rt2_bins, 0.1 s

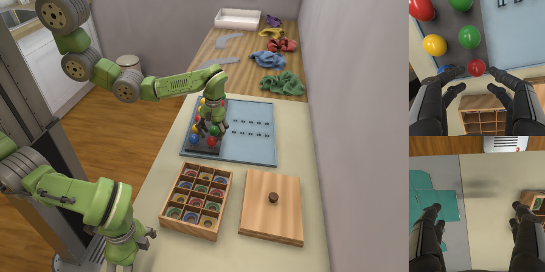R 459 -293 147, 0 0 -100, 0 100 0, 126, tips 18 -74 147, 18 74 147, -18 74 147, -18 -74 147. L 534 246 105, -1 0 -100, 99 -16 0, 42, tips 18 29 146, 18 -29 146, -18 -29 147, -18 29 147. Base. Camera 679 -495 784, -17 72 -67, 97 23 0

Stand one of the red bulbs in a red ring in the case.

0 128 128 128 128 128 128 0 128 128 128 128 128 128 128 128 128 128 128 128 129 130 127 128 128 133 170 128 128 128 128 128 128 128 128 128 128 128 128 128 128 128
